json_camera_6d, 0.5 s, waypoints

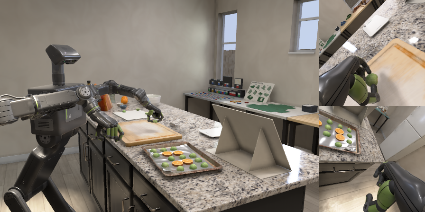R -208 151 1154, 0 99 17, 97 4 -24, 30, tips 16 16 107, 16 78 108, 6 44 74, -10 40 66, -21 39 60. L -28 113 1867, -1 98 18, -95 5 -31, 18, tips 17 -23 107, 17 -68 108, 7 -44 66, -10 -41 60, -21 -40 54. Base. Camera 534, 0 -98 -18
{"right": {"position": [-0.208, 0.151, 1.154], "rotation": [0.243, -0.166, 0.956, 0.970, 0.044, -0.239], "gripper": 0.030, "thumb": [0.016, 0.016, 0.107], "index": [0.016, 0.078, 0.108], "middle": [0.006, 0.044, 0.074], "ring": [-0.010, 0.040, 0.066], "little": [-0.021, 0.039, 0.060]}, "left": {"position": [-0.028, 0.113, 1.867], "rotation": [0.315, 0.177, -0.933, -0.949, 0.051, -0.310], "gripper": 0.018, "thumb": [0.017, -0.023, 0.107], "index": [0.017, -0.068, 0.108], "middle": [0.007, -0.044, 0.066], "ring": [-0.010, -0.041, 0.060], "little": [-0.021, -0.040, 0.054]}, "base": [0.000, 0.000, 0.000]}

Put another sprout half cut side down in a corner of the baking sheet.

{"right": {"position": [-0.208, 0.152, 1.153], "rotation": [0.242, -0.166, 0.956, 0.970, 0.043, -0.239], "gripper": 0.030, "thumb": [0.016, 0.016, 0.107], "index": [0.015, 0.078, 0.108], "middle": [0.006, 0.044, 0.074], "ring": [-0.010, 0.040, 0.066], "little": [-0.022, 0.039, 0.059]}, "left": {"position": [0.063, 0.151, 1.705], "rotation": [-0.244, 0.174, -0.954, -0.970, -0.040, 0.241], "gripper": 0.015, "thumb": [0.017, -0.025, 0.106], "index": [0.018, -0.065, 0.107], "middle": [0.007, -0.044, 0.067], "ring": [-0.010, -0.041, 0.060], "little": [-0.021, -0.040, 0.054]}, "base": [0.000, 0.000, 0.000]}
